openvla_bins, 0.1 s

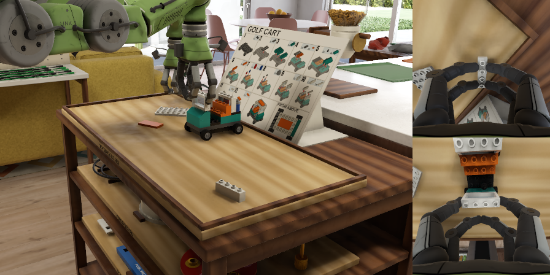R -29 -102 1124, -1 94 33, 52 29 -80, 56, tips 19 -37 146, 18 36 146, -18 4 139, -18 -6 139. L -94 -143 1474, -1 94 33, 45 -29 84, 10, tips 18 14 131, 18 -12 130, -18 -12 131, -18 14 131. Base. Camera 404, 1 -94 -34

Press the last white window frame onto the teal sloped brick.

128 130 128 128 128 128 84 128 128 128 128 128 128 128 128 128 128 128 128 128 128 128 128 128 128 0 128 128 128 128 128 128 128 128 128 128 128 128 128 128 128
